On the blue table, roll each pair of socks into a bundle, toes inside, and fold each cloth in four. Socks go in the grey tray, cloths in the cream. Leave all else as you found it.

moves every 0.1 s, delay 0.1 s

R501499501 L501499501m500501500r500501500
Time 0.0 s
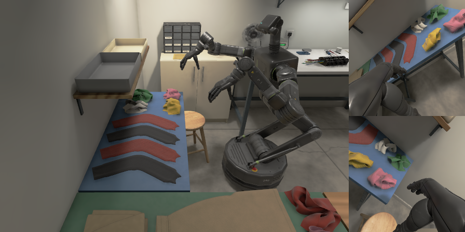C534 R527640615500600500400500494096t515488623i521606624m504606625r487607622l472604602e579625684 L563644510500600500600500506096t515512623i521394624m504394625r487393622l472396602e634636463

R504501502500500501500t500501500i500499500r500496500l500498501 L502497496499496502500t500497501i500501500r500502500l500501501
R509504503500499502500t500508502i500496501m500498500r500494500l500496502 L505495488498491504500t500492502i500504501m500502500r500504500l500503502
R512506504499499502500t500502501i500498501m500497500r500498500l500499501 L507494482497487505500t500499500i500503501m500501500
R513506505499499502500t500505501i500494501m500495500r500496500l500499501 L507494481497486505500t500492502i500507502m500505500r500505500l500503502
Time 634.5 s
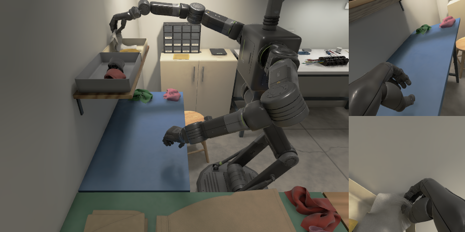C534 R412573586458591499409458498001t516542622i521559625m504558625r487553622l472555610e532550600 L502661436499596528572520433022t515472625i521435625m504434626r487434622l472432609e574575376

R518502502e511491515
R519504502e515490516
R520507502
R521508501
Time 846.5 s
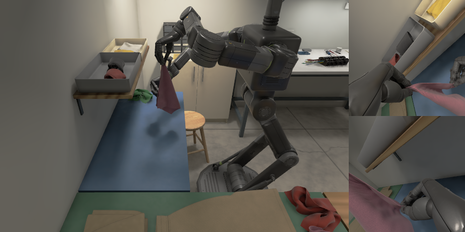C534 R480632506520527406402500479000t514540625i521550626m505550625r487547622l472549609e540597614 L486586491492595470599510505000t514457625i521447626m504450626r487453622l472451609e527553429

R504491509510502502500 L503508491503501499500e506496485
R505489511512503503500 L503510489504501499500e508494483
R506490511512503503500 L503510489505501500500e509494483
R505489510512502503500 L503510489505501500500e507501484
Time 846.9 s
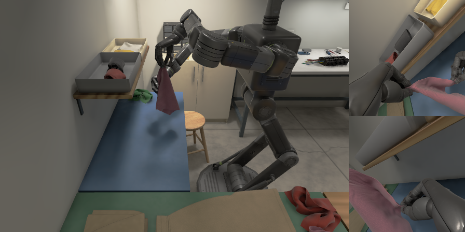C534 R480630509517538409402500482000t514540625i521550626m505550625r487547622l472549609e540589617 L487589488492596473599509505000t514457625i521447626m504450626r487453622l472451609e529552424

R504489510512502502500 L503510489504501500500e505507484
R505490510512503502500 L502511490504501500500e505509484
R505490510512503502500 L503511490504501499500
R505490510512502502500 L504510489504501499500
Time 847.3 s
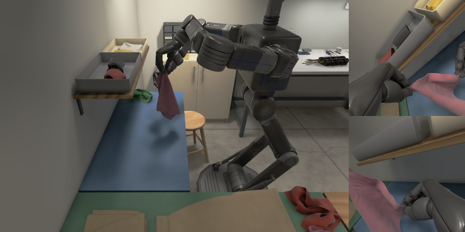C534 R482626514511554416401499486000t514540625i521550626m505550625r487547622l472549609e540573619 L487594484492598480600509504000t514457625i521447626m504450626r487453622l472451609e532553417

R506489509512502503500 L503509490504501500500
R507490507513502502500 L503512492504501500500
R507490506514503501500 L503513494505501499500
R507489505515503501500 L503514494506501498500
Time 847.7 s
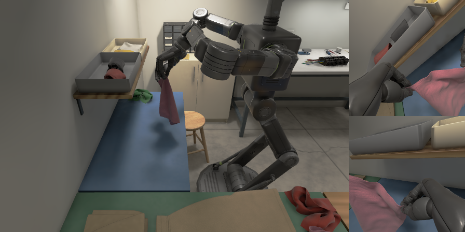C534 R484623519506568427401498490000t514541625i521550626m505550625r487547622l472549609e541557617 L488599480492599486600508503000t514457625i521447626m504450626r487453622l472451609e535558410

R508489504516503501500e502457478 L503514494506501499500
R508489504516503501500e504461478 L504514494505501499500e506517487
R509490504515503501500e505465478 L504514494505501499500
R509490505515503501500e505469478 L503514495505501499500
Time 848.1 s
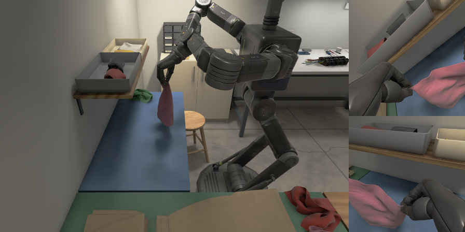C534 R487619522502583444400498495000t515541625i521550626m505549625r487547622l472549609e542539608 L489606478494600494600506502000t514457625i521447626m504450626r487453622l472451609e537564405

R508489505516502501500e506471478 L503513496505501499500
R508490505516502501500e505476479 L503514495506501499500
R507491504514503501500e505481482 L503513495505501499500
R505494502509502501500e503489489 L503507497503501499500
